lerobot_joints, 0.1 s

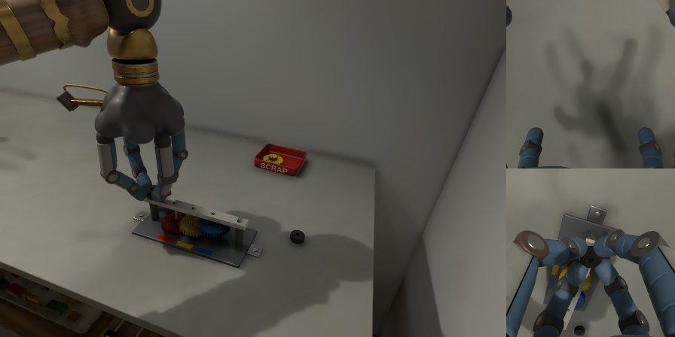R joints 59 6 -30 99 3 -104 -2, 501 -502 76, 0 0 -100, 89 -46 0, 18, tips 0 -19 178, 19 -1 178, 1 19 178, -19 1 178. L joints 79 12 -84 98 59 -98 30, 516 76 134, -13 -71 -69, -94 -12 31, 195, tips 0 110 179, 110 0 179, 0 -110 179, -110 0 179. Torso joints 524. Base. Camera 142 -796 374, 82 26 -50, 34 -94 6
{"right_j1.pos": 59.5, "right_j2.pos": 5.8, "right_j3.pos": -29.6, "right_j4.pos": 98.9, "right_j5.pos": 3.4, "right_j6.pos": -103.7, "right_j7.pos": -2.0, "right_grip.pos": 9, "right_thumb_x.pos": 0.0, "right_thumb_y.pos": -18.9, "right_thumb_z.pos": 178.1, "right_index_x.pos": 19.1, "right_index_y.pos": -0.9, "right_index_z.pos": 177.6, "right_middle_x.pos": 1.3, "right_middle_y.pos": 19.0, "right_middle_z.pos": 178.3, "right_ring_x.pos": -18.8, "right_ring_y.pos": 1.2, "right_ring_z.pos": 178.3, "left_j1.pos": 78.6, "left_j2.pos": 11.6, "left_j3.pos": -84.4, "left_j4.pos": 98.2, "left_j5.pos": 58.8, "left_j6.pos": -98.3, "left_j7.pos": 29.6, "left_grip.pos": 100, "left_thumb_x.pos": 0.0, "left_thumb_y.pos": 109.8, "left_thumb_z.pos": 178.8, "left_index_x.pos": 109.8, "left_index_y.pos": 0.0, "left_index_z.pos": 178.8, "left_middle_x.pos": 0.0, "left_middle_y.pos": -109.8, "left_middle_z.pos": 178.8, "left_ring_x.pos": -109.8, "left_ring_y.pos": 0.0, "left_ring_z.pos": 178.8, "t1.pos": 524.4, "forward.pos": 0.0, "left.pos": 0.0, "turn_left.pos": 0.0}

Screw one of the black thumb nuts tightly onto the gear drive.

{"right_j1.pos": 61.6, "right_j2.pos": 5.8, "right_j3.pos": -32.0, "right_j4.pos": 98.9, "right_j5.pos": 3.5, "right_j6.pos": -103.5, "right_j7.pos": 21.7, "right_grip.pos": 2, "right_thumb_x.pos": 0.0, "right_thumb_y.pos": -0.3, "right_thumb_z.pos": 167.1, "right_index_x.pos": -6.6, "right_index_y.pos": 0.2, "right_index_z.pos": 161.4, "right_middle_x.pos": -0.3, "right_middle_y.pos": -9.4, "right_middle_z.pos": 160.3, "right_ring_x.pos": 9.2, "right_ring_y.pos": -1.6, "right_ring_z.pos": 161.2, "left_j1.pos": 78.6, "left_j2.pos": 11.6, "left_j3.pos": -84.4, "left_j4.pos": 98.1, "left_j5.pos": 58.8, "left_j6.pos": -98.3, "left_j7.pos": 29.6, "left_grip.pos": 100, "left_thumb_x.pos": 0.0, "left_thumb_y.pos": 109.8, "left_thumb_z.pos": 178.8, "left_index_x.pos": 109.8, "left_index_y.pos": 0.0, "left_index_z.pos": 178.8, "left_middle_x.pos": 0.0, "left_middle_y.pos": -109.8, "left_middle_z.pos": 178.8, "left_ring_x.pos": -109.8, "left_ring_y.pos": 0.0, "left_ring_z.pos": 178.8, "t1.pos": 524.9, "forward.pos": -0.1, "left.pos": -0.1, "turn_left.pos": 0.0}
